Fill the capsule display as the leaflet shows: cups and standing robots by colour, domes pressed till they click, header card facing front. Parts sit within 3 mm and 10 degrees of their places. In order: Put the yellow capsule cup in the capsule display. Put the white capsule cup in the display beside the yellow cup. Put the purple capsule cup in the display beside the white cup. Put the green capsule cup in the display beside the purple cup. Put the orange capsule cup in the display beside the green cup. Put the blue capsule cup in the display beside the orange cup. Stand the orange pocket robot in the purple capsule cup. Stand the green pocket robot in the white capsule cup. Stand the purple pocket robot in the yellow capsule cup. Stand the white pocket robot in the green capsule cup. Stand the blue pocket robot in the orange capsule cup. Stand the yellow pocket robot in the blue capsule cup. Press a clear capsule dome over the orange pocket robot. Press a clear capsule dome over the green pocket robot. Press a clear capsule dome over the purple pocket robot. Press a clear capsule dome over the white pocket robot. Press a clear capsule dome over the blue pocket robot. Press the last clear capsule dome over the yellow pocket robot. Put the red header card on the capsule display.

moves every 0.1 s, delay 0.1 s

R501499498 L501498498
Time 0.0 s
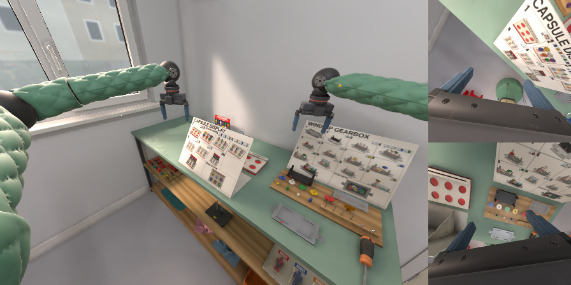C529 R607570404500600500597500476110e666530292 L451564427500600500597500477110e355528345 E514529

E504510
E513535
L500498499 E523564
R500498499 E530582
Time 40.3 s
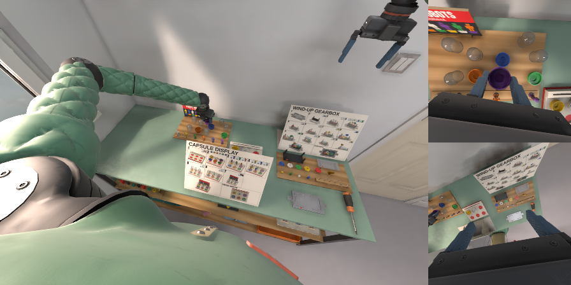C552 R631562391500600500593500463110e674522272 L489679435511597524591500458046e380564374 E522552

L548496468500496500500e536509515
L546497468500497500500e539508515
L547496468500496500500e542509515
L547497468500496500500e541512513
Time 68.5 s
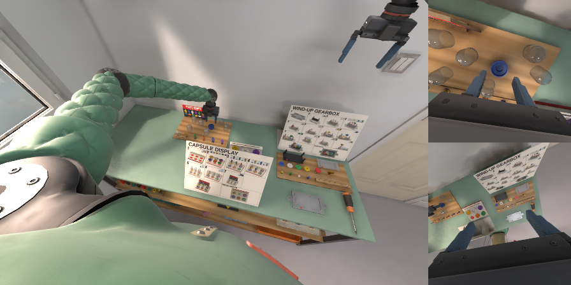C552 R630562391500600500593500463110e674522271 L492689445500600500598500479057e398576380 E522552

hold
L500498499
hold
L500502499
L500506499
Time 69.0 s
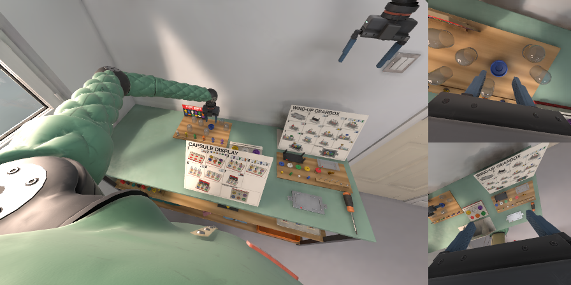C552 R630562391500600500593500463110e674522271 L492688445500600500598500479057e398574380 E522552

L499513499
L499518499
L500522499
L501519499
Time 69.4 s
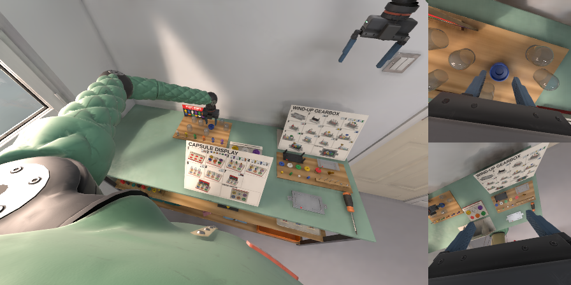C552 R631562391500600500593500463110e674522271 L492695445500600500598500479057e400578380 E522552

L500515499
L499509499
L499502499
hold
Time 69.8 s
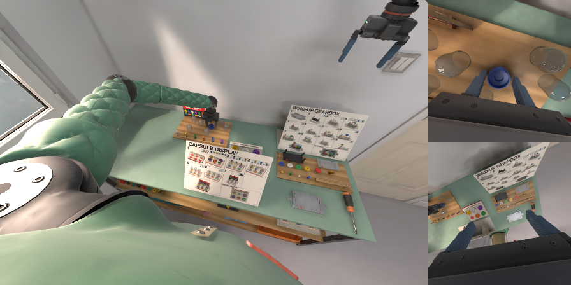C552 R630562391500600500593500463110e674522271 L492702445500600500598500479057e402582380 E522552

hold
L500499499500500500482
hold
hold
hold
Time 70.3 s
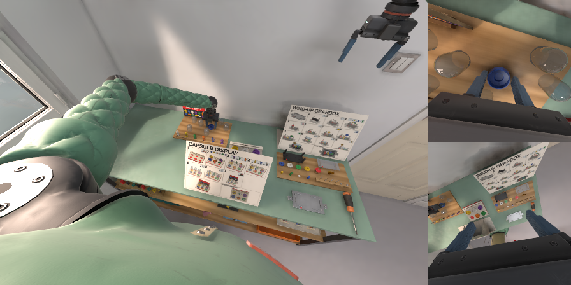C552 R630562391500600500593500463110e674522271 L492702445500600500598500479047e402582380 E522552

hold
hold
L499494499500500500490e510500503
L500489498
L502482496
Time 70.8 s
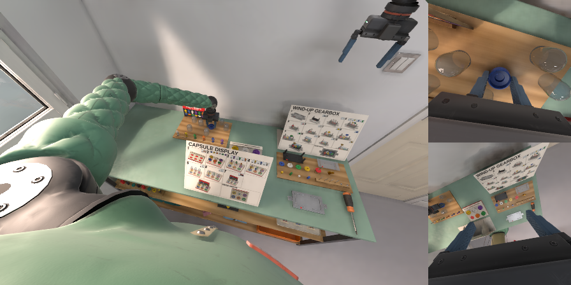C552 R630562391500600500593500463110e674522271 L492701445500600500598500479046e402582380 E522552

L503478492
L507475484
L512476476
L517478468e505494503
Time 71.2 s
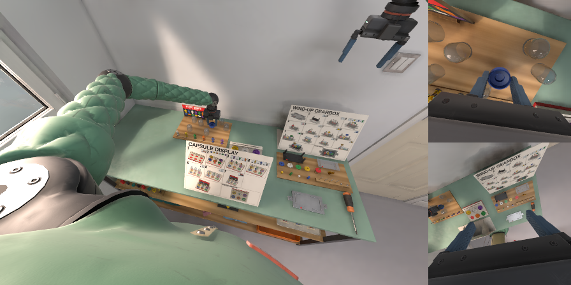C552 R630562391500600500593500463110e674522271 L496691439500600500598500479046e398576380 E522552

L520482461e506494503
L522488456e508498503
L524491452e510502503
L525494451e514505504
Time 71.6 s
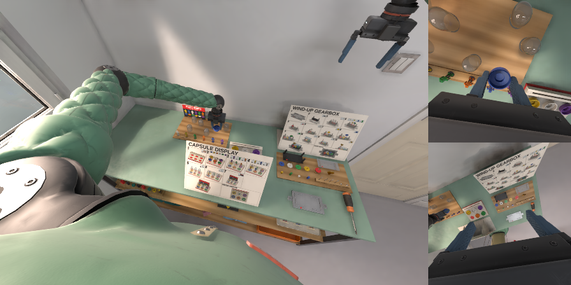C552 R631562391500600500593500463110e674522271 L504686424500600500598500479046e397573381 E522552

L525497451e516507504
L525501452e519510504
L525504452e521512504
L524507452e524515504
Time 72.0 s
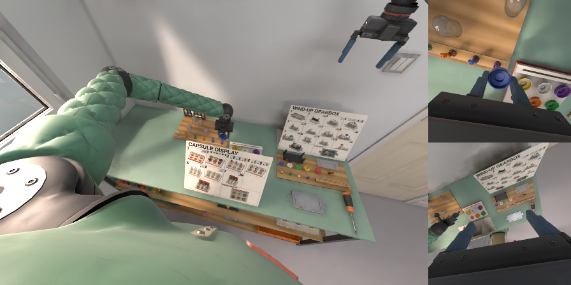C552 R631562391500600500593500463110e674522271 L514686403500600500598500479046e401575382 E522552

L523510453e525515504
L522512457
L519513461
L515512468
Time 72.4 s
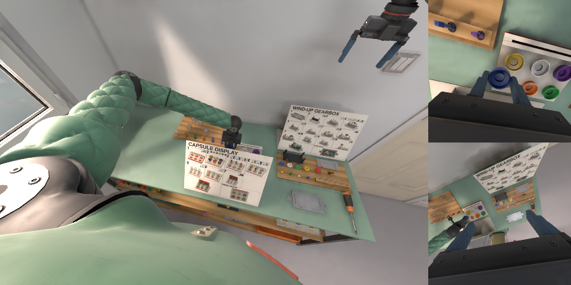C552 R631562391500600500593500463110e673522272 L524691384500600500598500479046e409580383 E522552

L510510477
L507508486
L503506493
hold
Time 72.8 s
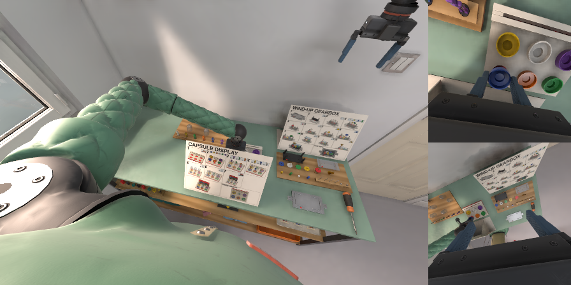C552 R630562391500600500593500463110e673522272 L529695376500600500598500479046e414585383 E522552

hold
hold
L499499499
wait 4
L498499500
hold
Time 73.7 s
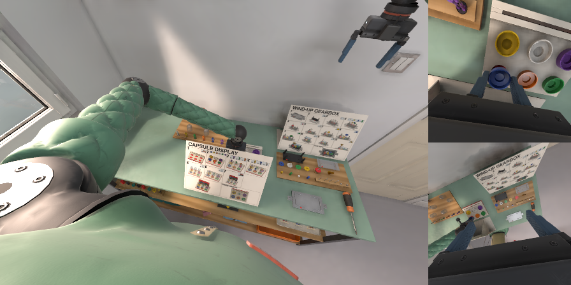C552 R630562391500600500593500463110e673522272 L529696376500600500598500479046e415586383 E522552

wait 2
L499500499
L499502498
L498505498e508502501
L498507499e508505500
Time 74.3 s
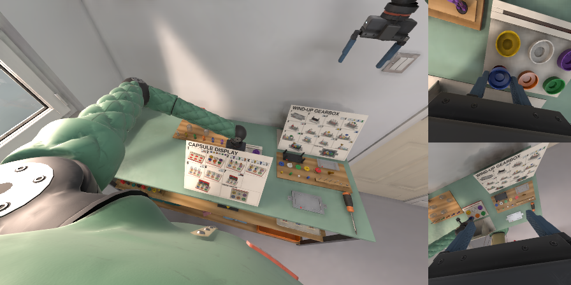C552 R630562391500600500593500463110e673522272 L529697376500600500598500479046e415586383 E522552

L499508500e507507499
L499508499
L499505499
L499503499
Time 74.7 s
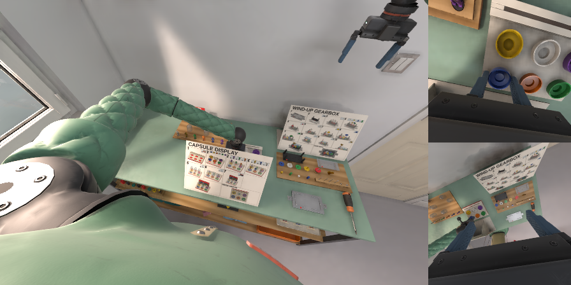C552 R630562391500600500593500463110e673522272 L529701376500600500598500479046e416588383 E522552

hold
hold
L499500500500500500511
hold
hold
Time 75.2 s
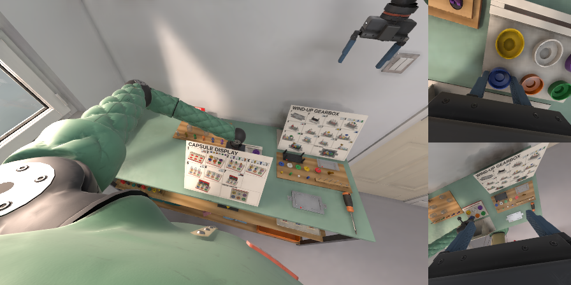C552 R631562391500600500593500463110e673522272 L529702376500600500598500479046e416588383 E522552

hold
L499496499
L499492499
L497486500
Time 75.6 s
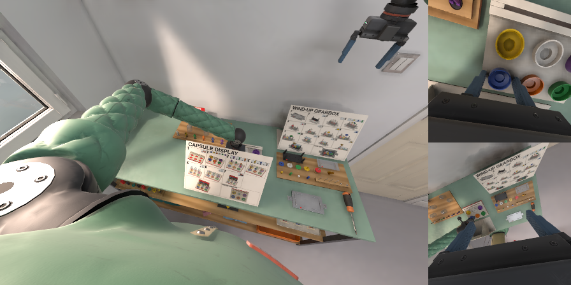C552 R630562391500600500593500463110e673522272 L528702376500600500598500479057e416588382 E522552

L494481503
L489478508
L482479513500501500500e486485501
L473482520e479484499
